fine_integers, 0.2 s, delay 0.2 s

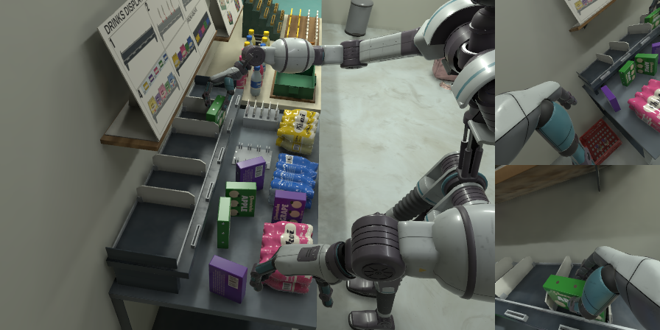R 834 -199 221, -1 68 -73, 100 -1 -3, 32, tips 23 31 153, 30 83 154, 6 83 154. L 494 650 362, -1 1 -100, -98 19 1, 119, tips 21 14 152, 30 -130 154, 6 -130 154. Base. Camera 562 1095 1089, 8 -74 -67, -99 -15 5
83354,-19887,22109,-18003,-17538,-6779,3187,2267,3077,15288,3012,8314,15410,646,8295,15423,49384,64951,36200,20043,-24187,-241,11900,2139,1354,15193,2991,-12961,15359,577,-13013,15448,0,0,0

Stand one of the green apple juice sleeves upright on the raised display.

83502,-19785,21901,-18470,-17183,-6892,1656,2321,6654,14004,2949,5959,14629,683,7112,15034,49383,64954,36203,20043,-24188,-241,11900,2136,1354,15193,2991,-12959,15360,575,-13010,15448,9,2,4
